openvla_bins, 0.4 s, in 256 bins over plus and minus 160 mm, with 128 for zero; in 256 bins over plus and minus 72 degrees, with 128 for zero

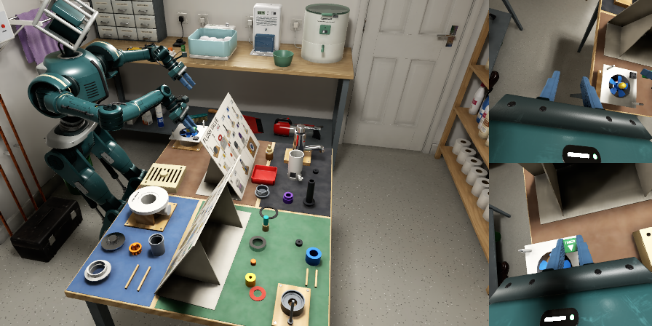R -236 -160 1656, 60 71 38, -19 58 -79, 23. L -274 -397 1838, 65 69 33, -21 57 -79, 41. Base. Camera 957, 0 -81 -58

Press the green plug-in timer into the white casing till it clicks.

130 135 138 127 128 129 0 128 128 128 128 128 128 94 128 128 128
